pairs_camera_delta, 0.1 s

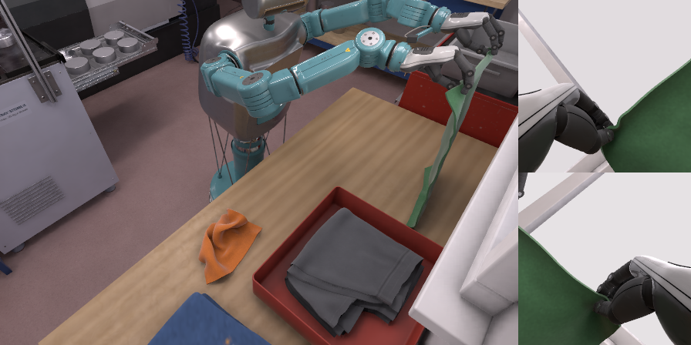R 448 -187 718, 65 74 17, 53 -27 -81, 0, tips 15 43 123, 23 54 125, 5 54 125. L 590 -309 827, 61 78 12, -48 24 84, 0, tips 13 -44 122, 18 -57 125, 3 -55 124. Base. Camera 867, 0 -68 -74

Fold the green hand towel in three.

R: position x=-21 y=-8 z=+16 rotation rx=+1.4 ry=-1.7 rz=+1.4 thumb thumb_x=+3 thumb_y=+24 thumb_z=-12 index index_x=-4 index_y=-17 index_z=-8 middle middle_x=+0 middle_y=-8 middle_z=-4 | L: position x=-20 y=-8 z=+17 rotation rx=+1.5 ry=-1.4 rz=+1.3 thumb thumb_x=+6 thumb_y=-21 thumb_z=-10 index index_x=+1 index_y=+18 index_z=-8 middle middle_x=+1 middle_y=+7 middle_z=-4 | base forward=+0 left=+0 turn_left=+0.0
